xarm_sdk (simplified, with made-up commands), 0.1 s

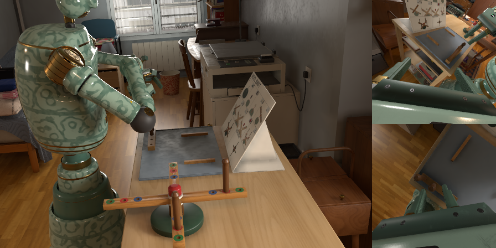R 334 29 938, 26 23 -94, 69 -72 2, 40. L 355 308 946, 41 -78 -47, -85 -51 11, 110. Base. Camera 320 -1533 1486, 10 92 -38, 99 -13 -6
right.set_servo_cartesian([334.0, 29.5, 938.0, 179.0, -19.9, 44.3])
right.set_gripper_position(307)
left.set_servo_cartesian([355.1, 307.6, 946.4, 167.3, -61.2, -47.7])
left.set_gripper_position(850)
base.move(0.0, 0.0, 0.0)

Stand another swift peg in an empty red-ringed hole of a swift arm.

right.set_servo_cartesian([331.6, 36.6, 935.6, 179.6, -20.4, 45.1])
left.set_servo_cartesian([355.2, 307.2, 946.5, 167.4, -61.2, -47.8])
base.move(-0.1, 0.0, 0.0)
